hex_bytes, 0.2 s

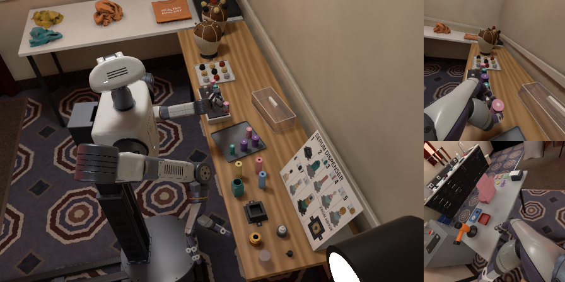R -49 1006 502, 63 51 -58, -77 41 -49, 96, tips 15 -12 123, 21 106 124, 4 106 125, -13 107 122, -28 104 102. L 4 1289 1446, 69 68 23, 32 0 -95, 14, tips 15 -26 124, 15 -66 125, 7 -45 63, -10 -43 56, -22 -42 51. Base. Camera 1439, -4 74 68, 100 5 0

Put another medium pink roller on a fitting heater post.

8008008008008008000008008008008008008008008008008008008008008008008446AA7B790F806707FF1800800800800800800800800800800800800800800800800800800
